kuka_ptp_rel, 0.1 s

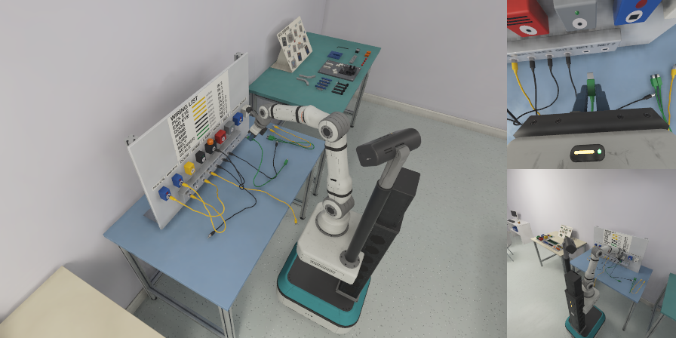R joints 17 11 102 10 44 -22, 601 -137 193, 41 0 -91, -2 -100 0, 14. Torso joints 349. Base. Camera -20 948 1254, 34 -60 -72, -87 -49 0

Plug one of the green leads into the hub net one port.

PTP_REL {A1 -0.61, A2 2.49, A3 -0.25, A4 0.62, A5 -2.57, A6 -0.37}
GRIP(0.0)
